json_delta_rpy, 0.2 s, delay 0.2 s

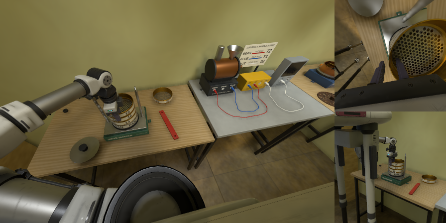R 662 149 193, 0 0 -100, 100 0 0, 30. Base. Camera 245 -16 674, 63 -13 -77, -20 -98 0

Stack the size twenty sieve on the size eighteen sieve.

{"arm": {"position": {"x": 0.0, "y": 0.0, "z": 19.9}}}
